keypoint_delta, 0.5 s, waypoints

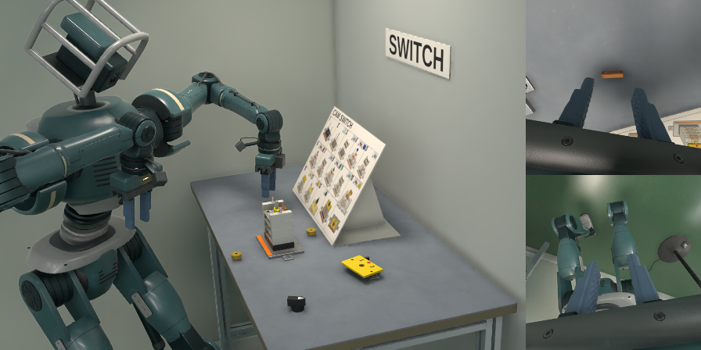R -309 563 1289, -14 99 9, -57 -1 -82, 33. L -32 712 1786, -8 100 2, 33 0 94, 45. Base. Camera 1586, -2 35 94, 100 7 0

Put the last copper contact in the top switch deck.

R500500500 L510524500465497501493497495 B500500500
